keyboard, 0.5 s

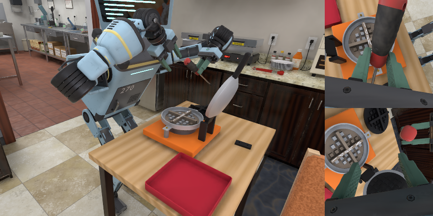R 54 169 811, 50 74 45, 55 -68 49, 64. L 178 229 914, -54 76 -36, -41 14 90, 27. Base. Camera 520, 2 42 91, 100 -5 0

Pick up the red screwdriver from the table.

R> d1 s1 i4 e6 j4 L> a55 f24 s39 i2 q15 j10 x27
